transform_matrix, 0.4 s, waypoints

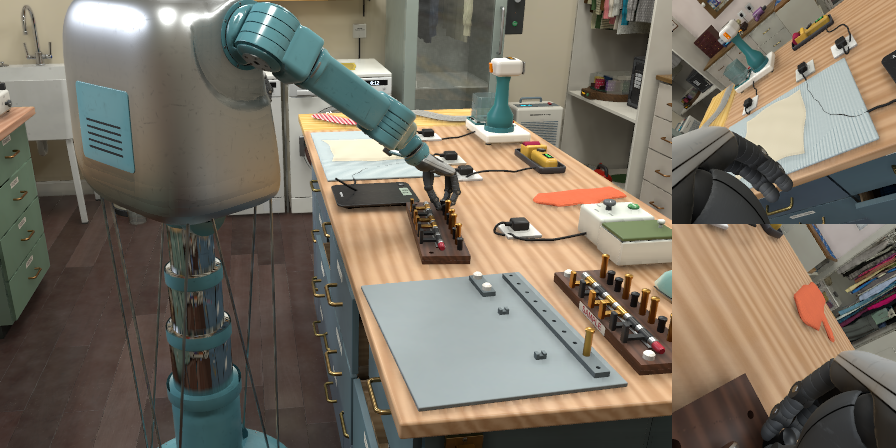R 573 -262 35, -7 -19 -98, 84 -53 5, 1, tips 14 39 123, 23 54 124, 6 56 124. L 480 321 223, 0 0 -100, -97 26 0, 60, tips 15 -9 125, 21 -84 126, 4 -85 125. Base. Camera -800 -1141 632, 69 62 -37, 67 -74 0
right matrix: 0.531 0.845 -0.067 0.573 0.824 -0.533 -0.191 -0.262 -0.197 0.046 -0.979 0.035; gripper: 0.001; thumb: 0.014 0.039 0.123; index: 0.023 0.054 0.124; middle: 0.006 0.056 0.124
left matrix: -0.261 -0.965 0.002 0.480 -0.965 0.261 -0.001 0.321 0.001 -0.003 -1.000 0.223; gripper: 0.060; thumb: 0.015 -0.009 0.125; index: 0.021 -0.084 0.126; middle: 0.004 -0.085 0.125
base: 0.000 0.000 0.000

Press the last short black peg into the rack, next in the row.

right matrix: 0.530 0.844 -0.082 0.573 0.822 -0.535 -0.193 -0.262 -0.206 0.035 -0.978 0.040; gripper: 0.006; thumb: 0.014 0.036 0.124; index: 0.023 0.056 0.125; middle: 0.006 0.058 0.124
left matrix: -0.261 -0.965 0.001 0.481 -0.965 0.261 0.000 0.320 0.000 -0.001 -1.000 0.223
